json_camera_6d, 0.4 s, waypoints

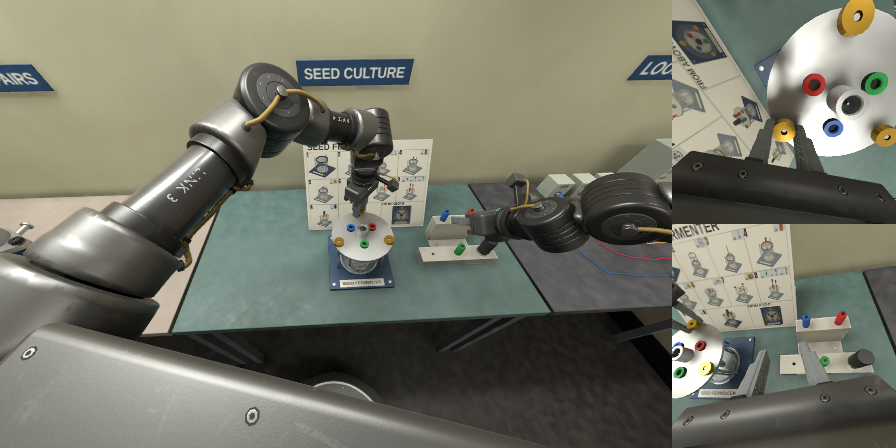R 339 -14 589, -15 -8 99, 98 -16 14, 42. L 75 -43 714, 0 64 77, -62 60 -51, 27. Base. Camera 686, 0 -65 -76
{"right": {"position": [0.339, -0.014, 0.589], "rotation": [-0.147, -0.984, -0.098, 0.978, -0.160, 0.136], "gripper": 0.042}, "left": {"position": [0.075, -0.043, 0.714], "rotation": [0.783, 0.478, -0.399, -0.622, 0.598, -0.505], "gripper": 0.027}, "base": [0.000, 0.000, 0.000]}

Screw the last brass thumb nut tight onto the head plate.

{"right": {"position": [0.339, -0.014, 0.589], "rotation": [-0.147, -0.984, -0.098, 0.978, -0.160, 0.137], "gripper": 0.042}, "left": {"position": [0.076, -0.044, 0.713], "rotation": [0.968, -0.194, 0.162, 0.253, 0.742, -0.621], "gripper": 0.042}, "base": [0.000, 0.000, 0.000]}
